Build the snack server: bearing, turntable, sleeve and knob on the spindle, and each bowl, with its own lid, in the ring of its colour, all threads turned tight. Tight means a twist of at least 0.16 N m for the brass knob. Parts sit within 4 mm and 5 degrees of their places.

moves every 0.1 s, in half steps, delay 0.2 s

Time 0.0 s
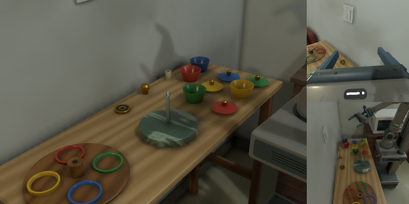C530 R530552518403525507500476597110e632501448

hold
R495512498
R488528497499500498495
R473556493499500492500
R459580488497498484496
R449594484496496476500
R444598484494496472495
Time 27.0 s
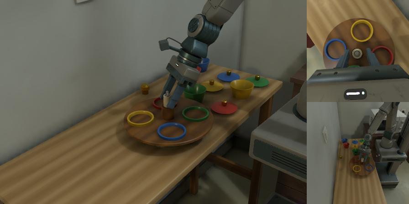C530 R508623463455588484466500594046e591504463

R519462509
R522448534500502500500
R513450562500504500503
R493474591500510500500
R477502603500516500500
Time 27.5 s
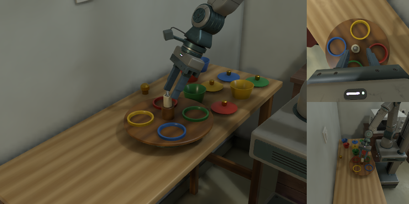C530 R511616467454588485467499594047e598502462

R464526609500518500500
R459532607500520500503e428526520
R460536604500520500500
R458538601501520502500
R459540602501520502500
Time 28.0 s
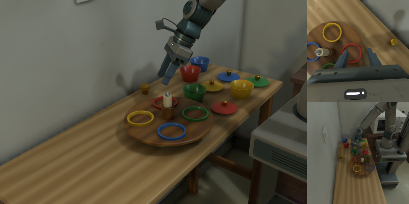C530 R504618493453588491481500598052e590505467

R459540602501520502504
R459542598501518502500
R461542593501518502500
R470536575500512500500
R480524553500506500500
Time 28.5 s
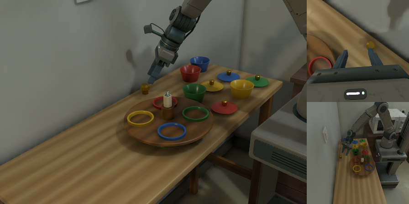C530 R493629518451587499497500600056e572515477

R492512526
R498504510
hold
hold
hold
R497516499
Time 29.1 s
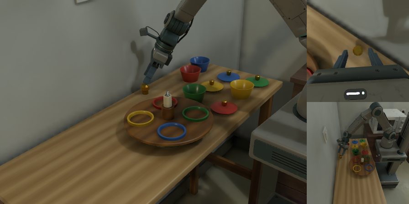C530 R490633527451587501501500600056e565521483

R491534500
R489548501500502500500
R489548501
R491538500
R494526501
R498512501
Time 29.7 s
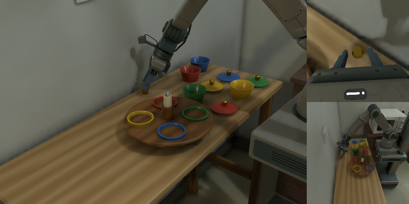C530 R488641527451587501502500600056e561525486

hold
hold
R500500500501500502460
R500500500501500502460
R500500500500500500460
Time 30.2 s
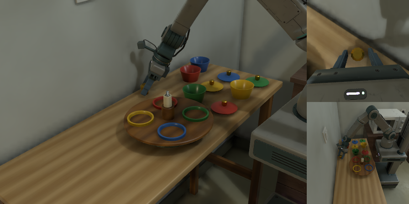C530 R487645527451587501502500600056e560527488

R500498500500500500490
R500498500500500500490
R500498500500500500490
hold
hold
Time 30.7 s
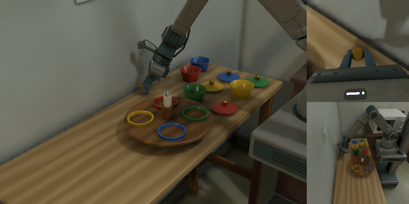C530 R487645527451587502502499600032e560527488

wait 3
R506482499
R512460497
R519434485
R525418469500498500500
R529414447498494501500
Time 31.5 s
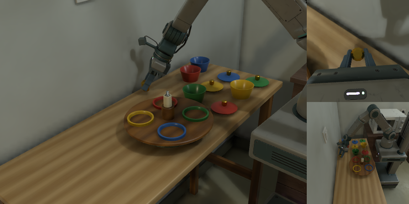C530 R489640527451587502502499600032e562525486

R529420434498492501500
R529432423500494500500
R527438415499494498500
R525444410499492498500
R523450406500492500500
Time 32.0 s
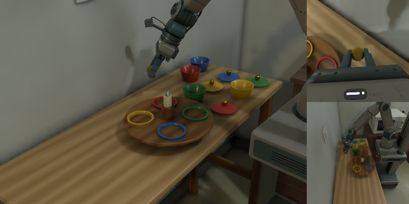C530 R495620512450587499498500600032e576512474

R523458401500492500500
R525462401498494501500
R525468401497494499500
R524472399500494500500
R523478397500492500500
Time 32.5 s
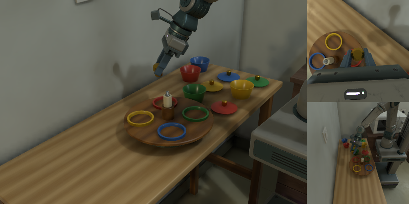C530 R502609487450587496492500600032e593504464

R521486402
R520496423497496499500
R513504446
R507504473
hold
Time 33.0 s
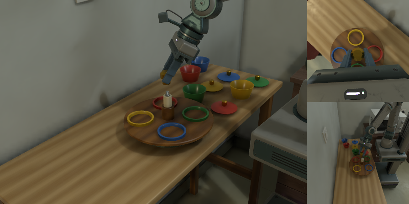C530 R507605465451587493487500599032e605501460

hold
hold
R499508503502500499500
R499516503
R498524501
R498522501
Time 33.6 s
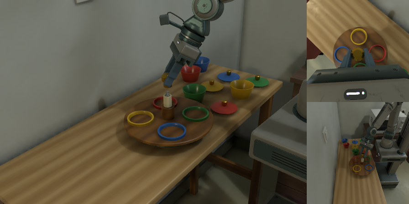C530 R507606462451587493487500599032e605501459

R501520502503500501500
R501516502
hold
hold
R501502502
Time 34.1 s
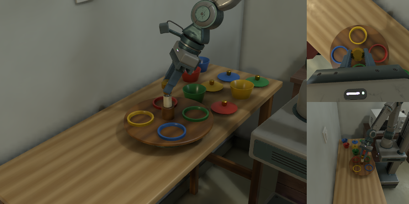C530 R507612463451587494487499599032e601502458

hold
hold
R501504502499500498518
hold
hold
hold
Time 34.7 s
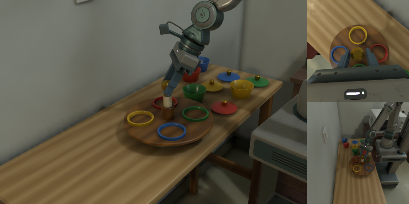C530 R507612463452587494487499599050e601502458

R499500498499500494500
R501502497502500479500
R502502499505498467500
R503502501505500463500e460514465
R503502503505500463500
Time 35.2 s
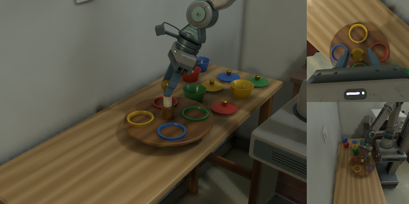C530 R507613463460591495486500599050e599502457

R504502500505500463500
R505500502505500463500
R504500500505500463500
R504500500504500470500
hold
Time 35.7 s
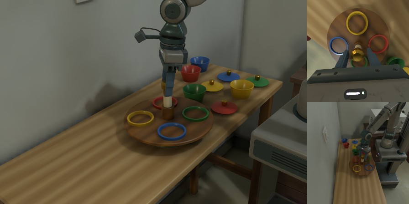C530 R508613463491600499486500599050e588506450

hold
hold
hold
R499500498500454500500
R500500500500406500500
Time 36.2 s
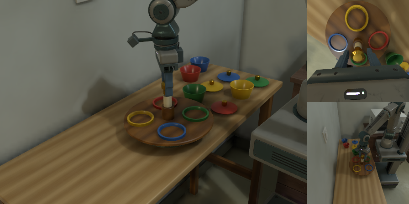C530 R509613463501600500486500599050e582509447

R498500501498382501500
R500500500498382501500
R500500500498380501500
R500500500500380500500
R501500502500380500500
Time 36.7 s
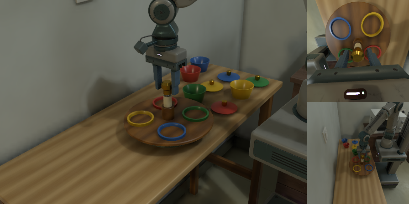C530 R509613463501600500418501557050e583508452

R500498500500380500500
R500498500498380501500
R500500500498380501500
R500500500498382501500
R500500500500382500500
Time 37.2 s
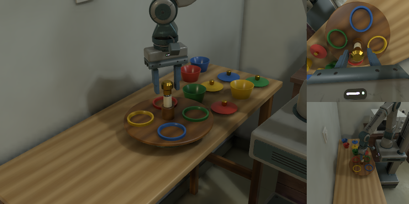C530 R508613463501600500410501457050e583508457

R500500500500380500500
R500500500500380500500
R501500502500380500500
R500500500500380500500
R502500499498380501500e501500511
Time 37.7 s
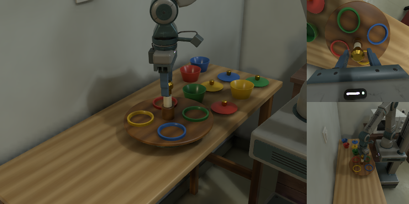C530 R508613463501600500491500400050e583508462

R500500500498380501500
R500500500500380500500
R501500502500382500500
R500500500500382500500
R500500500500380500500
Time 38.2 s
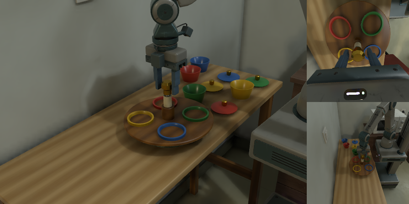C530 R509613463501600500582499443050e583508465

R500500500500380500500
R501500502500380500500
R503500501498380501500
R500500500498380501500
R500500500500382500500
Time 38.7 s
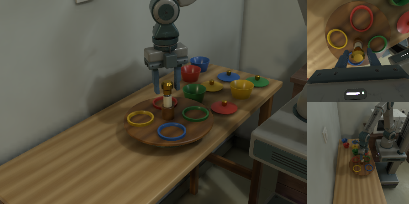C530 R509613463501600501590499543050e583508470

R500498500500384500500
R500500500500398500500
R500500500500416500500
R500500500499426498500
R502500499499448498500e497506523
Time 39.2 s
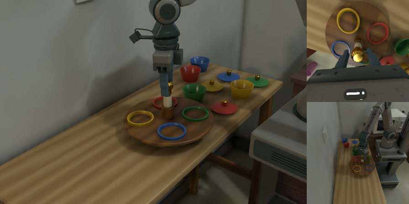C530 R509613463501600500516499599050e583509476

R501500502500476500500
hold
hold
hold
R500500500498500501460
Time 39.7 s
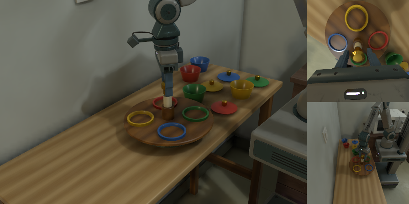C530 R509613463501600501486500599050e582510480

R500500500498500501460
R500500500500500500460
R500500500500500500490
R500500500500514500490
R500500500500556500490
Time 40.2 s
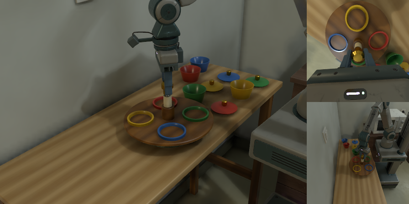C530 R509613463501600500486500599032e583510480

R500500500500596500500
R500500500502616499500
R500500500502620499500
R500500500502620499500
R500500500502620499500
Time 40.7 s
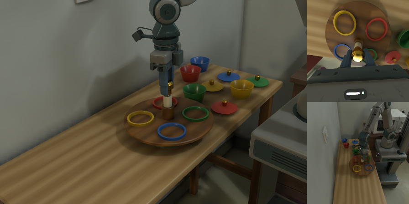C530 R509613463501600500550500587032e583509477

R500500500502620499500
R500500500502620499500
R500500500502618499500
R500500500501618497500
R500500500501620497500
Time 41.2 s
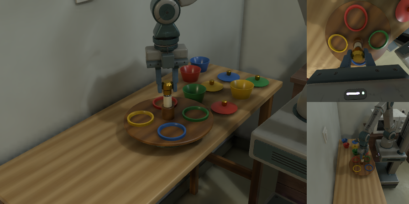C530 R509613463501600500600499500032e583508471

R500500500501620497500
R500500500501620497500
R500500500499620498500
R500500500499620498500
R500500500499620498500
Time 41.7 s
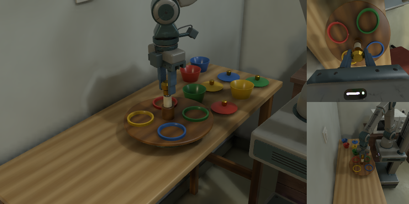C530 R509613463501600500550500414032e583508466

R500500500500620500500
R500500500500620500500
R498500501499620498500e496500476
R498500501499620498500
R498500501500620500500
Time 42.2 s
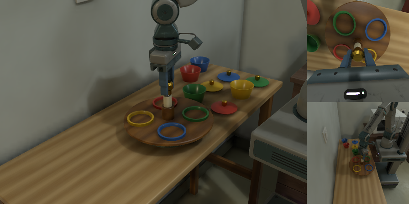C530 R509613463501600500450501413032e583508462

R498500501502620499500
R498500501502620499500
R500500500502620499500
R500500500502620499500
R500500500501620497500
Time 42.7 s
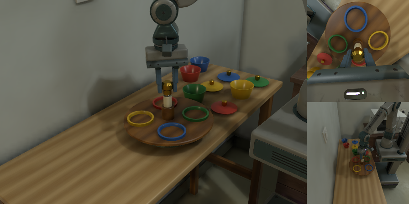C530 R509613463501600500400501500032e583508457

R500500500499620498500
R500500500499620498500
R500500500499620498500
R500500500499606498500
R500500500499564498500
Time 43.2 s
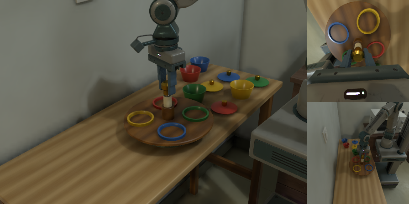C530 R509613463501600500450500587032e583508452

hold
hold
R500500500499500498516
hold
hold
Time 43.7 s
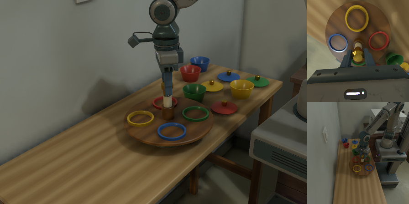C530 R509613463501600500486500599033e583508450

R500500500
R500500500500498500500
R500500500500466500500
R500500500500422500500
R500498500500392500500
R500498500498382501500
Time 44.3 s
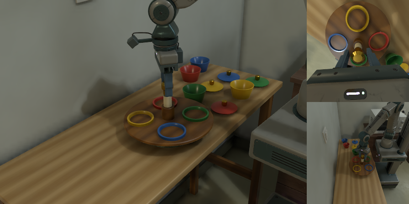C530 R509613463502600500479500598048e582509450

R501498502498380501500
R501500502498380501500
R500500500500380500500
R500500500500380500500
R500500500500380500500
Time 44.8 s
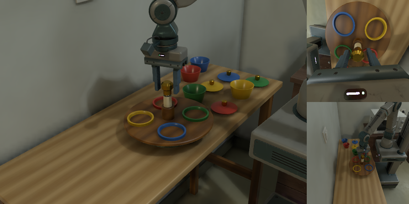C530 R509613463501600500406501535048e583508456

R501500502498380501500
R500500500498380501500
R500500500500380500500
R502500499500382500500e501500511
R500500500500382500500
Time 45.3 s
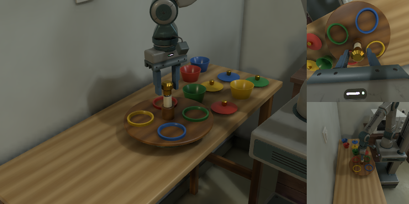C530 R509613463501600500423501436048e583508461

R500500500498380501500
R500500500500380500500
R501500502500380500500
R502500499500380500500
R500500500500380500500
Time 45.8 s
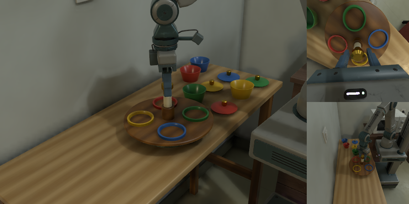C530 R509613463501600500517500401048e583508464

R500500500500380500500
R500500500500380500500
R501500502500382500500
R500498500499382498500
R500498500499380498500
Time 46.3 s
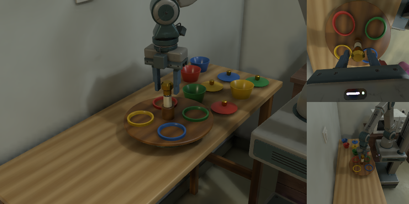C530 R509613463501600500594499465048e583508469

R500500500498380501500
R503500501498380501500e501502517
R501500502500380500500
R500500500500380500500
R500500500498382501500
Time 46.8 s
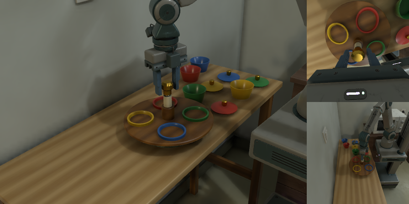C530 R509613463501600500577499564048e583509475

R500500500498382501500
R500500500500414500500
R500500500500458500500
hold
R500500500
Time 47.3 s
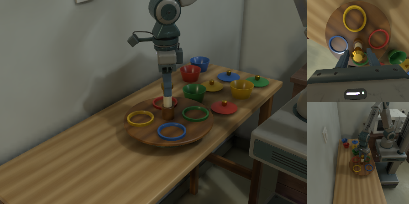C530 R509613463501600500491500600048e582510480

hold
hold
R503500501e501504511
R503500501500500500460e500504513
R503500501500500500460
R502500499500500500466
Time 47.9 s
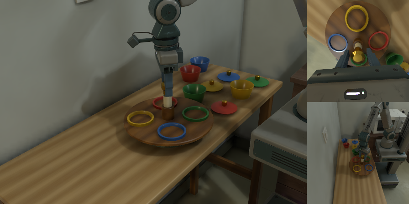C530 R509613463501600500486500599048e582510481

hold
R500500500500514500500
R500500500500556500500
R500500500502596499500
R500500500502616499500
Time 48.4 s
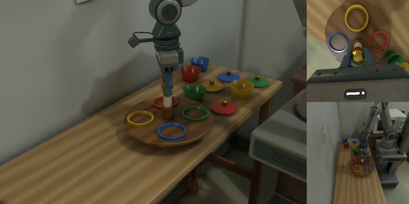C530 R509613463501600500489500599032e582510482

R501500502502620499500
R501500502502620499500
R501500502502620499500
R501500502502620499500
R501498502502620499500
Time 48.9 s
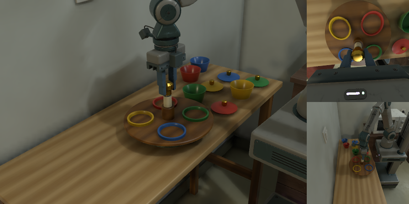C530 R509613463501600500574499567032e583509476

R501498502502620499500
R501498502502620499500
R503498501501620497500
R503498501501620497500
R503498501501620497500
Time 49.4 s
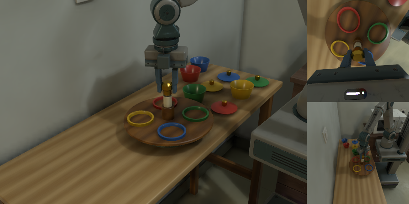C530 R509613463501600500595499469032e583508471

R503500501499618498500
R503500501499618498500
R503500501499620498500
R503500501499620498500
R503500501499620498500
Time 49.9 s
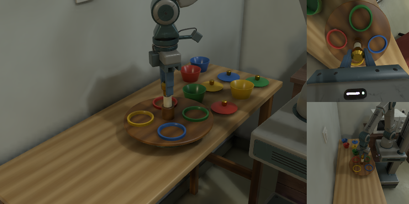C530 R509613463501600500521500402032e583508466

R503500501499620498500
R503498501499620498500
R502500499499620498500
R502500499499620498500
R502500499499620498500e499502474
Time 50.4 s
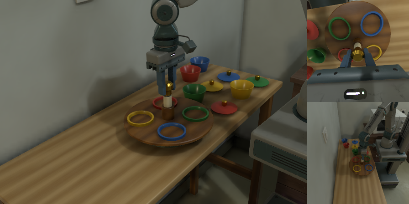C530 R509614463501600500426501433032e583508462

R502500499499620498500
R502500499501620497500
R502500499501620497500
R502500499499620498500
R502500499499618498500
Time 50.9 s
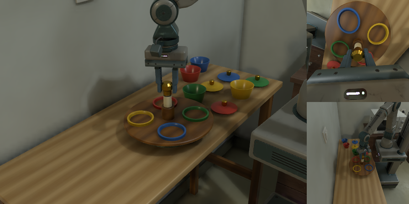C530 R509614463501600500405501531032e583508456

R500500500499618498500
R500500500499606498500
R500500500499566498500
hold
hold
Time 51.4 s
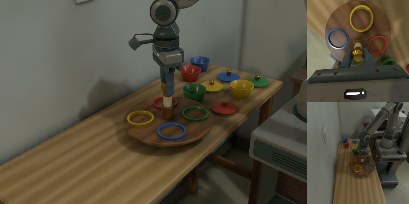C530 R509614463501600500476500597032e583508452

R500500500499500498516
hold
hold
hold
R500498500500498500500
